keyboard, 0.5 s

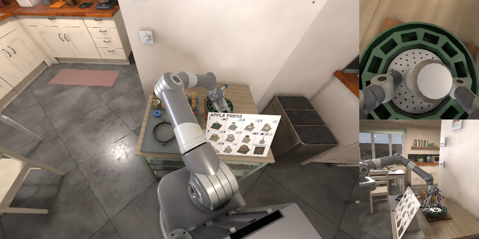R 318 813 740, 50 86 8, 20 -2 -98, 48, tips 0 -37 175, 30 121 159, 0 35 178, -30 123 158. Base. Camera 907, 0 81 58, 100 0 0

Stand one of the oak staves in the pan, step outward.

> a75 r55 w16 k1 q24 x4 thumb 0 2 0 index 0 1 -1 middle 0 -4 0
